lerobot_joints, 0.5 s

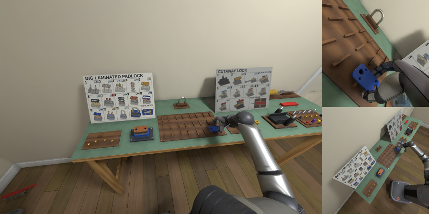R joints 141 132 66 105 -118 -76 1, 303 -559 21, 0 0 -100, 90 -44 0, 40, tips 13 13 105, 20 65 106, 5 65 105, -8 33 56. Torso joints 710. Base. Head -32 40. Camera 121 -48 543, 65 -41 -64, -53 -85 0
{"j1.pos": 141.0, "j2.pos": 131.7, "j3.pos": 65.6, "j4.pos": 104.7, "j5.pos": -118.5, "j6.pos": -75.8, "j7.pos": 0.8, "grip.pos": 50, "thumb_x.pos": 12.6, "thumb_y.pos": 12.5, "thumb_z.pos": 104.6, "index_x.pos": 20.0, "index_y.pos": 64.9, "index_z.pos": 105.5, "middle_x.pos": 5.5, "middle_y.pos": 65.3, "middle_z.pos": 105.2, "ring_x.pos": -8.2, "ring_y.pos": 33.5, "ring_z.pos": 55.7, "t1.pos": 710.4, "forward.pos": 0.0, "left.pos": 0.0, "turn_left.pos": 0.0, "pan.pos": -32.0, "tilt.pos": 39.9}

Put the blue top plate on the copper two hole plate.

{"j1.pos": 141.5, "j2.pos": 129.9, "j3.pos": 67.5, "j4.pos": 106.7, "j5.pos": -118.0, "j6.pos": -79.4, "j7.pos": 3.1, "grip.pos": 25, "thumb_x.pos": 14.7, "thumb_y.pos": 37.0, "thumb_z.pos": 98.5, "index_x.pos": 18.6, "index_y.pos": 51.8, "index_z.pos": 102.8, "middle_x.pos": 4.5, "middle_y.pos": 53.0, "middle_z.pos": 101.9, "ring_x.pos": -8.2, "ring_y.pos": 33.9, "ring_z.pos": 51.7, "t1.pos": 709.7, "forward.pos": -0.1, "left.pos": -0.1, "turn_left.pos": 0.0, "pan.pos": -31.9, "tilt.pos": 39.9}
